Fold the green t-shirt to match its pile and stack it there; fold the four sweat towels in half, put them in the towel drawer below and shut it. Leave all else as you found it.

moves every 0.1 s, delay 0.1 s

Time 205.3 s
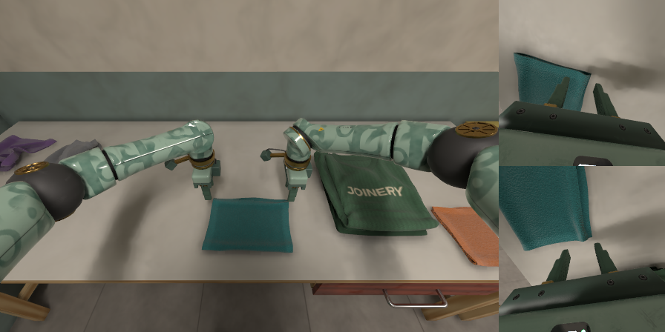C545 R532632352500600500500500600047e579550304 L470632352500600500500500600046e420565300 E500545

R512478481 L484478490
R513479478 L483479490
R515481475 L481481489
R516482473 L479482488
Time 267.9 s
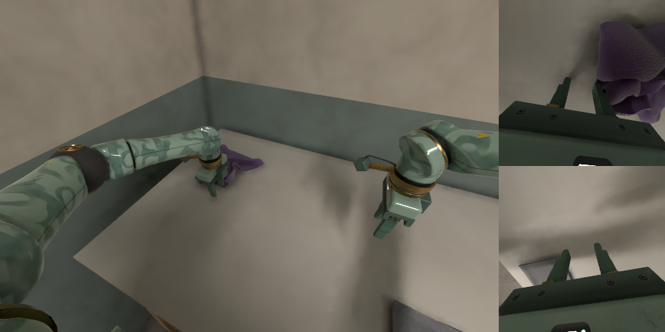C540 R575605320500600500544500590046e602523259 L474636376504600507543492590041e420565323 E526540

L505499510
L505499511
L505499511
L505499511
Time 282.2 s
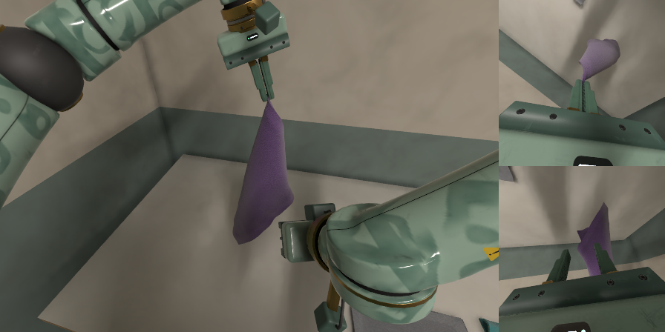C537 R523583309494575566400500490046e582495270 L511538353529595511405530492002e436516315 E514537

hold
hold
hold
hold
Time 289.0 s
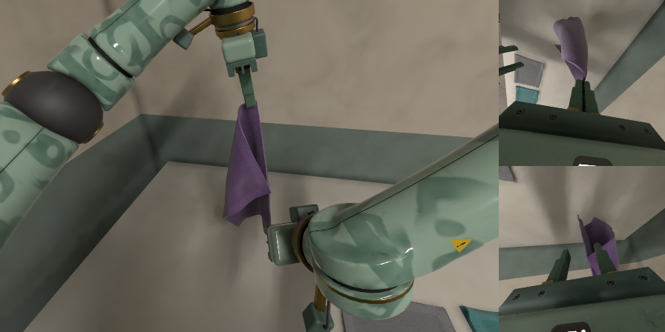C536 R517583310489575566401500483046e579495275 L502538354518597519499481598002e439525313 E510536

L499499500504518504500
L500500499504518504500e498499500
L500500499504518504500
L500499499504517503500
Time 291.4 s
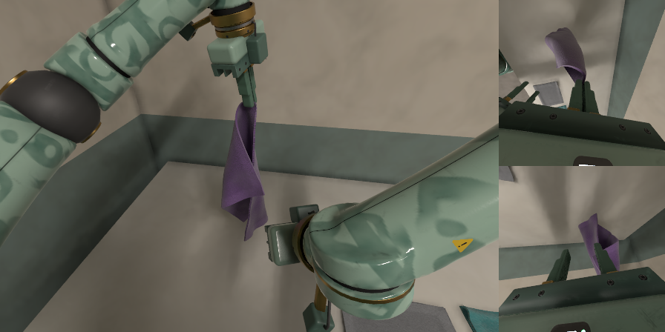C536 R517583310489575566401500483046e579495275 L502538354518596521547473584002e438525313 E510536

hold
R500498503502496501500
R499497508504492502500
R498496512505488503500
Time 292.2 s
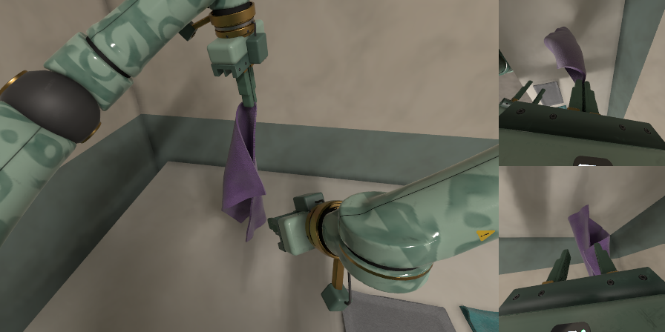C536 R516581317469568567408498461046e590500274 L502538354518596521547473584002e438525313 E510536

R497494515506484504500e534529497
R498494515507484504500e531530496
R498494514507484504500e526527495
R498494514506484504500e520523495
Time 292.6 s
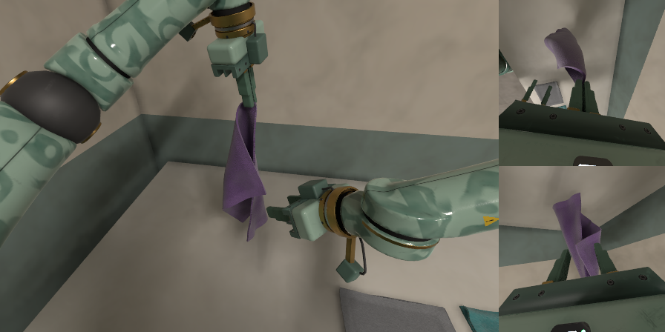C536 R515579323452560564419497442046e604511273 L502538354518596521547473584002e438525313 E510536

R498494514506485504500e515519496
R499495511505488503500e511514497
R500497506503492502500
R500498502502496501500
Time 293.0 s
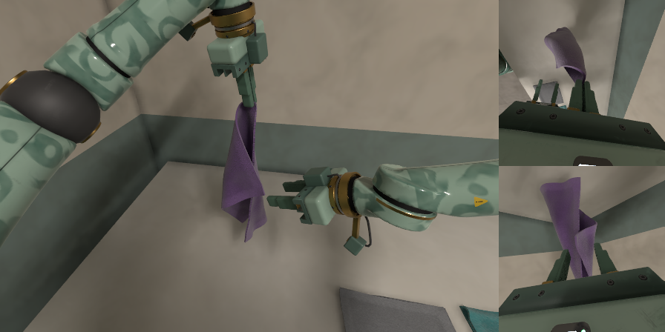C536 R514576330434551555436500423046e610519271 L502538354518596521547473584002e438525313 E510536

R499499500
hold
hold
hold
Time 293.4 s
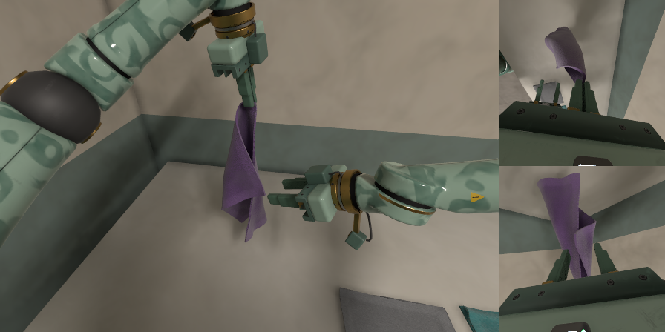C536 R514576331432550554439501421046e611520271 L502538354518596521547473584002e438525313 E510536

hold
hold
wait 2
R499502504
R498504509
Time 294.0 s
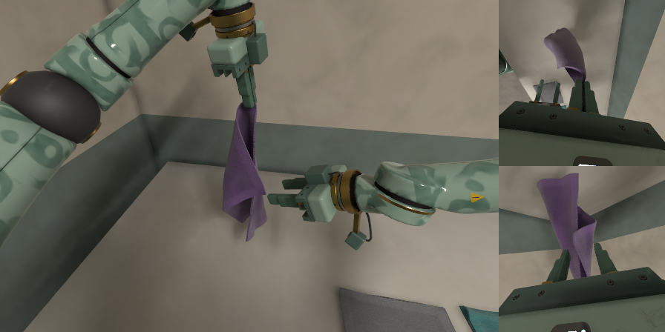C536 R514576331432550554439501421046e611520271 L502538354518596521547473584002e438525313 E510536

R496507513e496511508
R494508515e495515510
R492509514e494517511
R490509512e492517511
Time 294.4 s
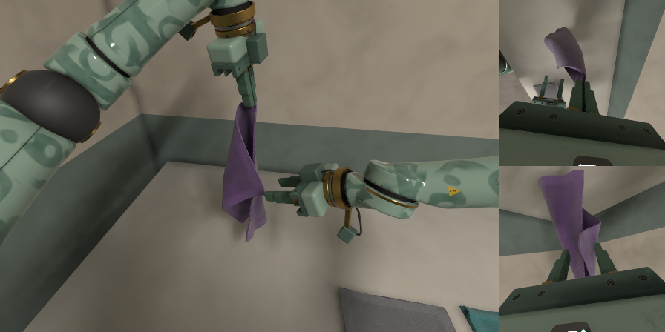C536 R513579336432550554439501421046e608524274 L502538354518596521547473584002e438525313 E510536

R489510511e491515511
R488509510e491513510
R489507508
R492504505
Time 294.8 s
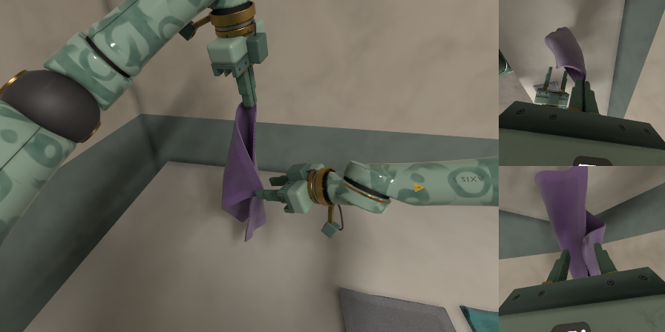C536 R508583341432550554439501421046e604530279 L502538354518596521547473584002e438525313 E510536

R496502501
hold
hold
hold
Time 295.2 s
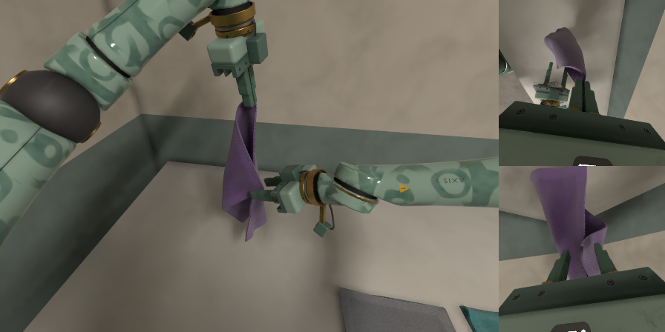C536 R506585343432550554439501421046e602532281 L502538354518596521547473584002e438525313 E510536

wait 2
R500500500500500500460
R500499500500500500460
R500499499500500500460
hold
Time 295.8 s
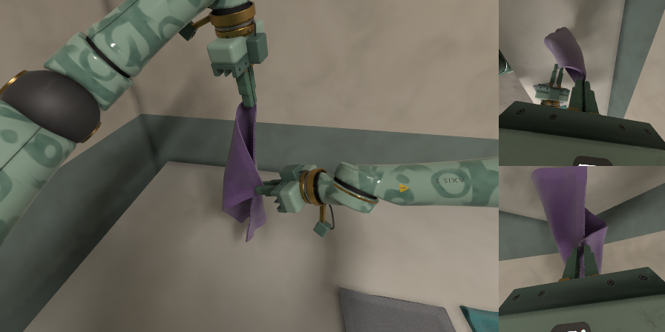C536 R506585343432550554438501421003e602532281 L502538354518596521547473584002e438525313 E510536

hold
hold
hold
hold
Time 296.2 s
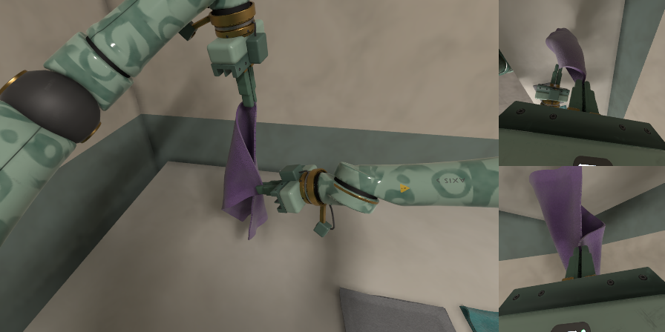C536 R506585343432550554438501421003e603532281 L502538354518596521547473584002e438525313 E510536

hold
hold
hold
hold
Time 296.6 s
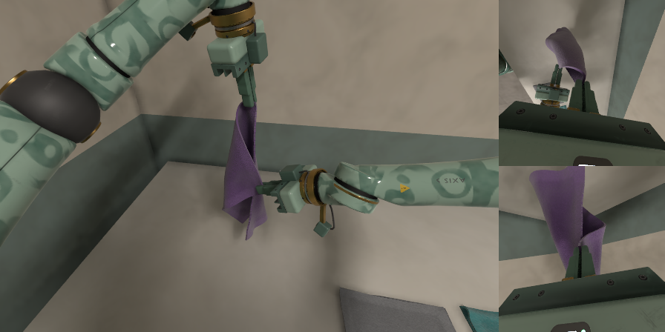C536 R506585343432550554438501421003e603532281 L502538354518596521547473584002e438525313 E510536

hold
hold
hold
hold
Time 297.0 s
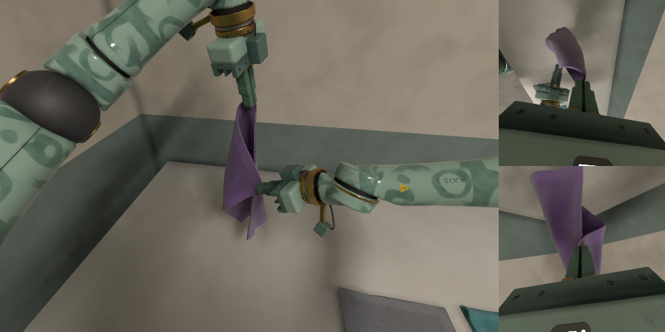C536 R506585343432550554438501421003e603532281 L502538354518596521547473584002e438525313 E510536

hold
hold
hold
hold
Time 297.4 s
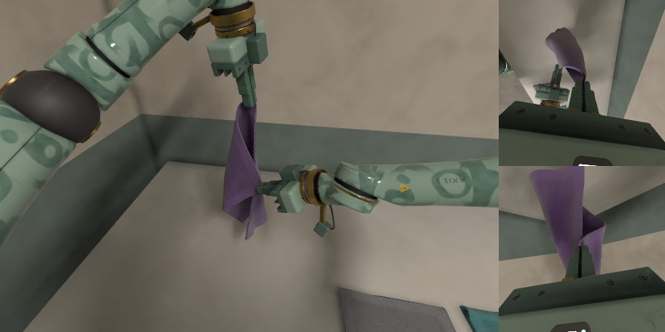C536 R506585343432550554438501421003e603532281 L502538354518596521547473584002e438525313 E510536

hold
hold
hold
hold
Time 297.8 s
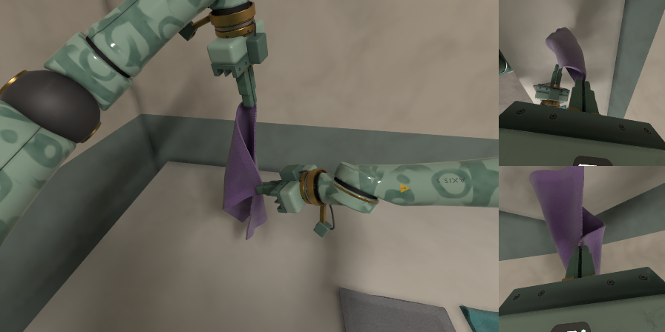C536 R506585343432550554438501421003e603532281 L502538354518596521547473584002e438525313 E510536

hold
hold
R501497497499501499500 L500500499499497499500
R504494493498503497500 L501501498498492498500
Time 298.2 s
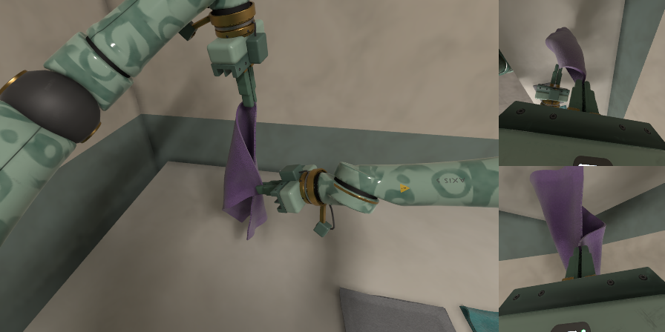C536 R506585343432550554438501421003e603532281 L502538354518596521547473584002e438525313 E510536

R506491490496505495500 L501501498497488497500
R507489487495505494500 L502501498496485496500
R507489487495506494500 L502501498496484496500
R507489487495506494500 L502502497496484496500
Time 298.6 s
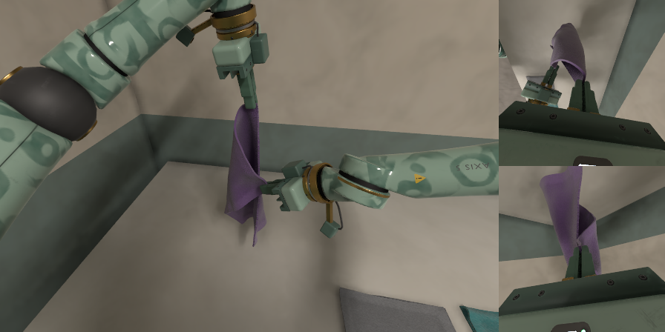C536 R508581339438556555434501425003e602523279 L503539353518596520531475592002e438524313 E510536

R507489487495506493500 L503502497496483495500
R507489487496506493500 L503502498496483495500
R507489486496506493500 L502501498496484495500
R507489487495506494500 L502502498496484496500
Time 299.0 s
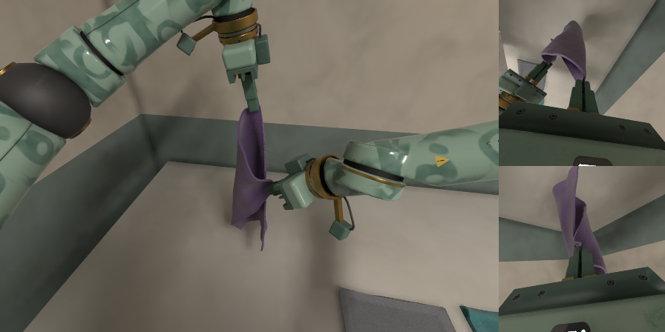C536 R511577334449565556427503431003e600511276 L504540353520596519505480598002e436523313 E510536

R506490487495506494500 L503502498495483496500
R506490487495506493500 L504502498495483495500
R506490487495506493500 L504502497496484495500
R505490487495506494500 L503502497496484496500
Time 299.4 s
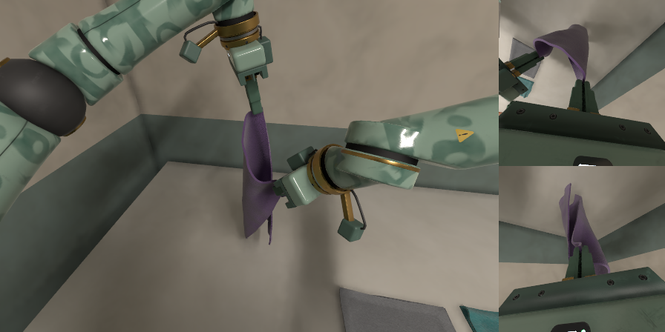C536 R514572328461574555422505438003e596501271 L505541352522596517479487597002e435522312 E510536

R505490487495506494500 L503502498496484496500e498503500
R505490487495506494500 L504503498496484495500
R505491487495506493500 L504503498496483495500
R504492487495506493500 L503503498496483496500
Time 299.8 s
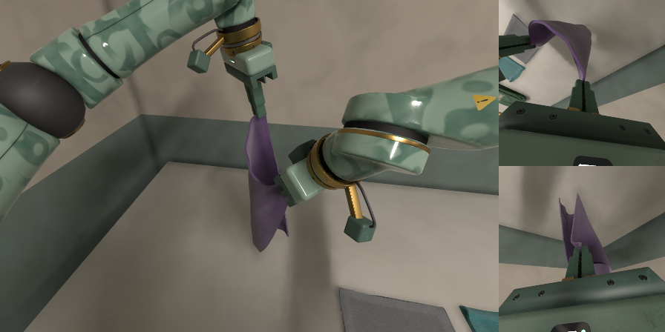C536 R517568322475582552416509446003e592493267 L507543351524595517453496588002e435523313 E510536

R504491487495507494500 L503502498495484497500
R505491487494508494500 L504503498494484497500
R505491487493509494500 L504503497493484496500
R504492487493508493500 L504503497493485496500
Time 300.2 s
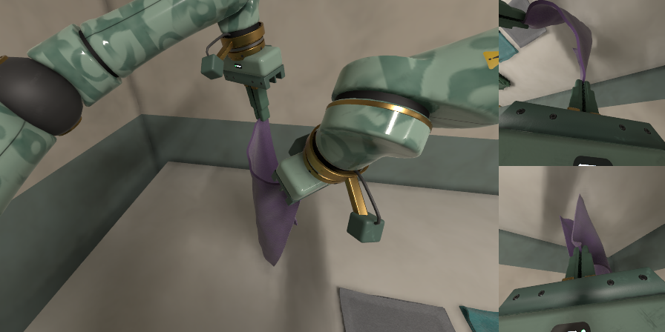C536 R519564316488588547412513455003e587487264 L509545350525596516433505574002e434521312 E510536

R503492487493508493500 L504503498493485497500
R503491487493508494500 L505503497493484497500
R504492486493508494500 L505503497493484497500
R504492486493508494500 L505504497493484497500
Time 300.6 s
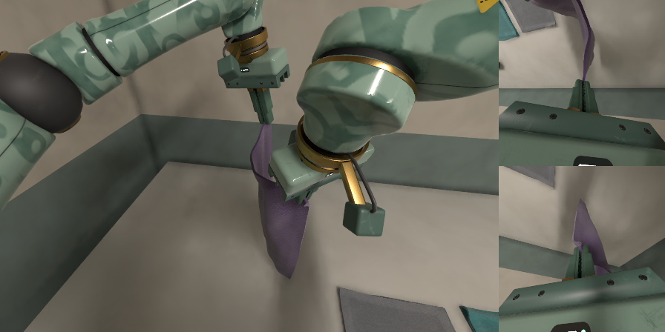C536 R521561311502593538408517464003e581483262 L511547349526596512418516555002e435520312 E510536

R503492487493508494500 L505504497493484497500
R503492487493509493500 L506504497493485496500
R503493486494508493500 L506504498494485496500
R503493486494508494500 L505504498493484497500
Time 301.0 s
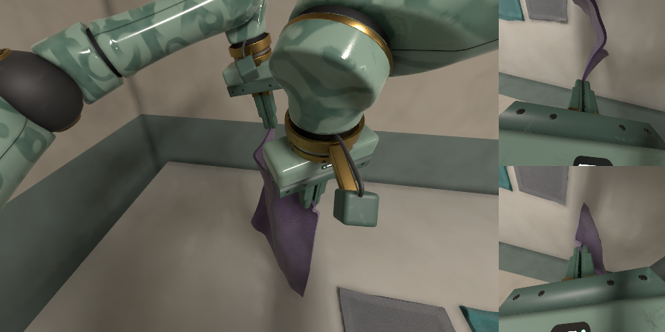C536 R523558305515595527406523474003e575480260 L513549348529595508409525532002e436520312 E510536

R503492487493508494500e491500502 L506504497493484497500
R503492487493509494500e490501503 L507504497493485497500
R502493487493509494500e488499501 L506504498493485497500
R501493487493508494500e489500502 L506503497494485497500
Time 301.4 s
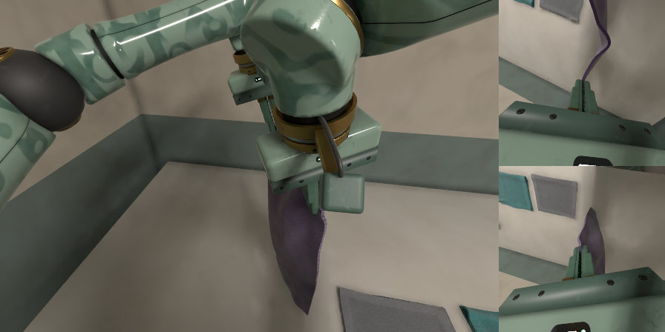C536 R524554299526595515406529483003e571479260 L516551347531595505405531506002e436519312 E510536

R501495489495506495500e493503505 L505502497495487497500
R501496493497504496500e496503505 L503502498496491498500
R501498496498502498500 L501501499498496499500
hold
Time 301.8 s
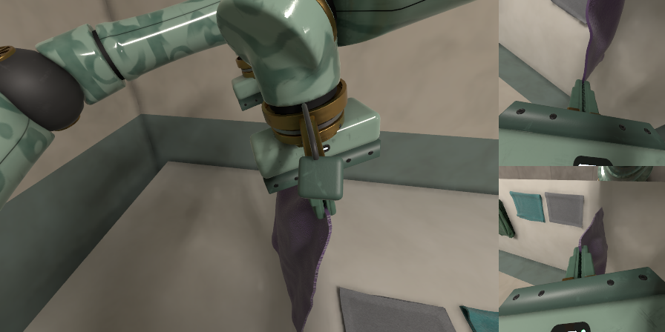C536 R524552296533594506407534488003e568480261 L518552347533594504407534489002e436519312 E510536

hold
hold
L501500500
hold
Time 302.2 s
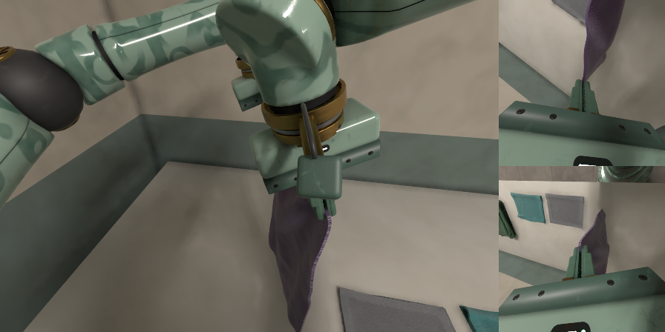C536 R524552295533594505407534488003e568480262 L518552347534594504407534488002e436519312 E510536

hold
hold
hold
hold
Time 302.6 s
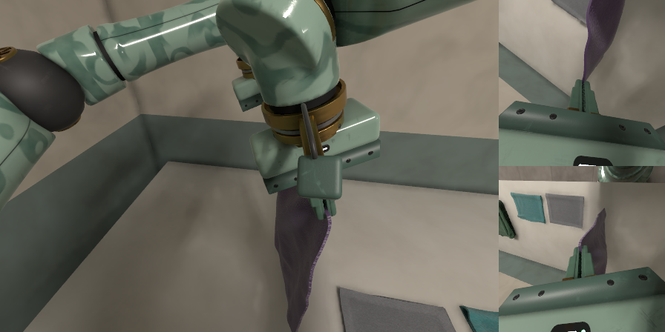C536 R524552295533594505407534488003e568480262 L518552347534594504407534488002e437519312 E510536

hold
hold
R499508499 L499507500
R499517498 L499517501
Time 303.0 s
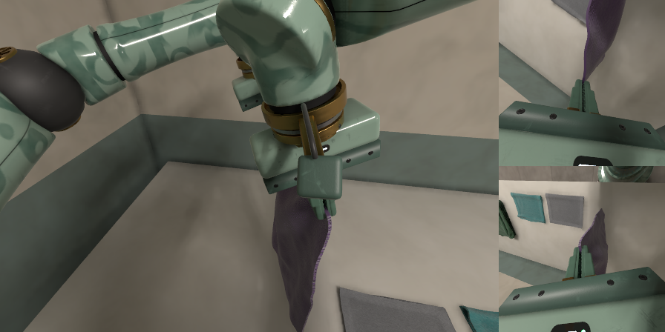C536 R524553295533594505407534488003e568480261 L518552347534594504407534488002e436519312 E510536

R498525497 L497525502
R496529496 L495529503
R494529495 L492529503
R491527495 L489528501500499501500
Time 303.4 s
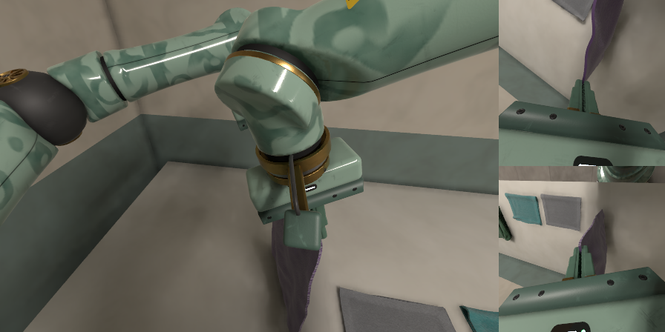C536 R523562294534594505407534488003e567484266 L517562348534594504407534488002e434525313 E510536

R485524495500500501500 L483525499500499502500
R479522496500501502500 L478523497500500502500
R475522497500501502500 L475522496499500502500
R473522497500500503500 L474522495499500503500
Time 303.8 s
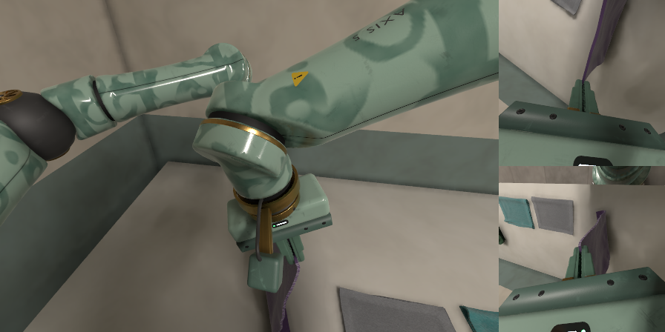C536 R517574293532594505406533489003e561489273 L510573348532595504406532488002e427531313 E510536

R474522497500500504500 L474522495499500504500
R476522496500500505500 L475522496499500505500
R476522496500500506500 L476522496499500505500
R476522497499500506500e486515509 L476522496499500505500
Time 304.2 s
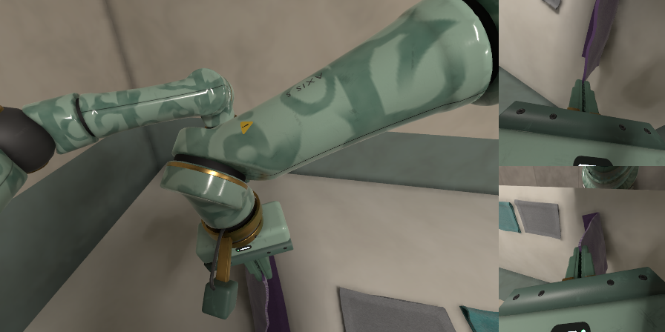C536 R504585291527596504404527488003e553496278 L497584346526596503404527488002e418536312 E510536

R476522497499500505500 L476523496499500506500
R476522497500500505500 L476522496499500506500
R476522497500500506500 L476522496500499506500
R476522497500500506500 L476522496499500506500
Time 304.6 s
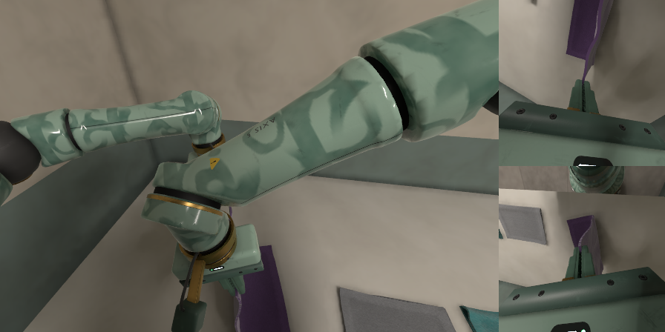C536 R494595290519598503403520488003e546503282 L487595345519598502403519488002e412539310 E510536

R476522496500500506500 L475522496499500506500
R476522496499500506500 L475522496499500506500
R476522497499500506500 L476522496499500506500
R476522497500500506500e493528509 L476522496499500506500
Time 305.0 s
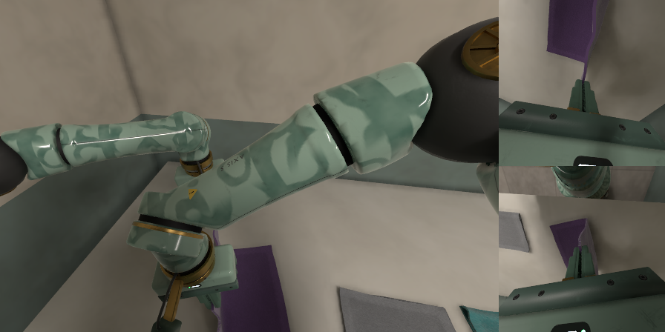C536 R484604289512599502402512488003e540512285 L477603343511599501401511487002e407543308 E510536

R476521496500500506500e497537512 L476522496500500506500
R476521497500500506500e497539510 L475521497500500506500e494503497
R475522497500500506500e494536506 L475522496499500506500e490510494
R476521496499500506500e494535504 L476521496499500505500e490513494
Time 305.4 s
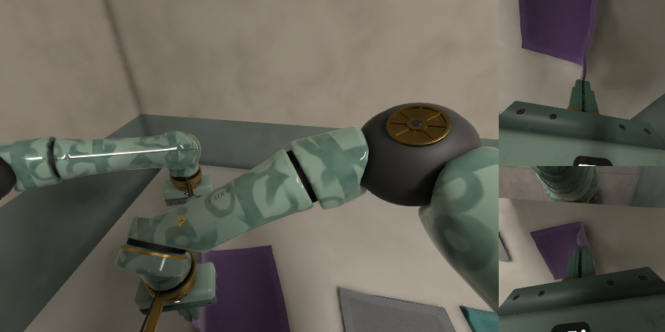C536 R474614288504600501401504488003e536527289 L467613342503600500401503487002e402546306 E510536

R481516497500500505500e498532503 L481516497499500504500
R488511498500500504500e500526502 L487511498500500503500
R494505499e501515501 L494505498500500502500
R499502499
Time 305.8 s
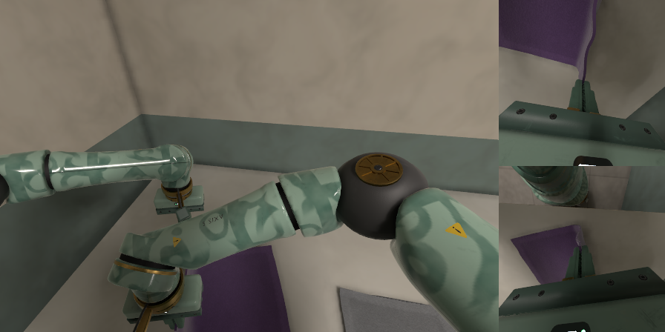C536 R465622287497600500401497488003e534540290 L458621341497600499401497487002e399550303 E510536

hold
hold
E499501
E496516
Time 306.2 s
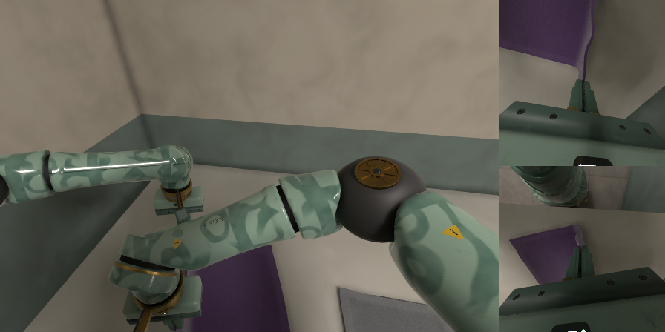C536 R465622287497600500401497488003e535542291 L458621341496600499401496488002e399550303 E510536

E489541
E483565
E481572
E485556
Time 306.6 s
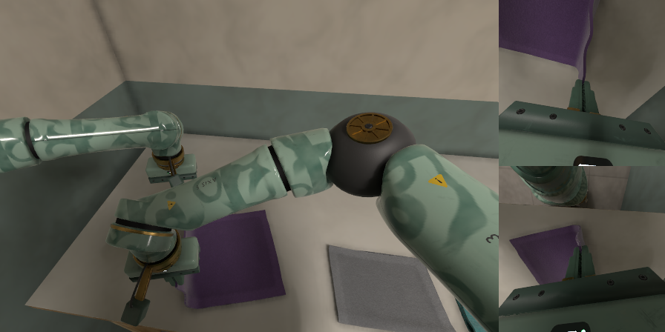C544 R463619287497600500401497484003e532538293 L453618341496600499401496484002e396547301 E508544

hold
hold
hold
hold
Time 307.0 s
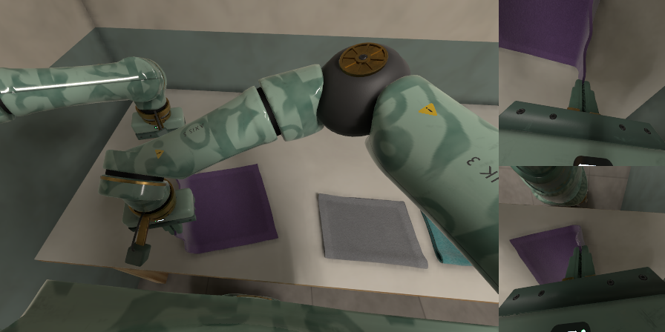C555 R460615287497600500402497479003e529534297 L448614340496600499402496479002e393543298 E505555

hold
hold
hold
R508499501500499501500 L508499502500500501500
R517499503500499503500 L517499504500500502500
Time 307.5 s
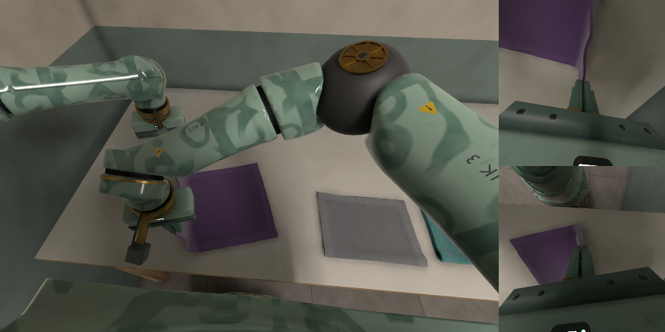C555 R460615287497600500402497479003e529534297 L448614340496600499402496479002e393543298 E505555

R526499506499500504500 L526498506499500504500
R531499507498501504500 L532498507499500504500
R533500506499500503500 L533500507500500504500
R532502505499500503500 L531502506500500504500
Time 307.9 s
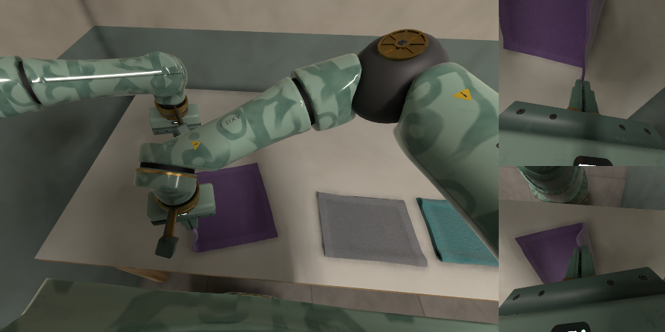C555 R470614289491600499403491479003e541534301 L458614343492600498403492479002e403542304 E505555

R530507504499500503500 L530507505500500503500
R529513504499500502500 L530512504500500502500
R529518504500501502500 L529518504500501502500
R528521503500501502500 L528521504500501502500
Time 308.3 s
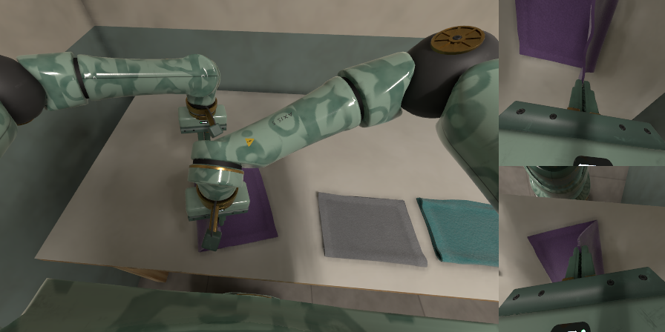C555 R482616291488599498403487478003e556534304 L470616345488599497403487479002e417544310 E505555

R527522503 L528522504500500502500
R527522503499500501500 L528522504
R527521504 L526522504500501501500
R526521504 L526521504
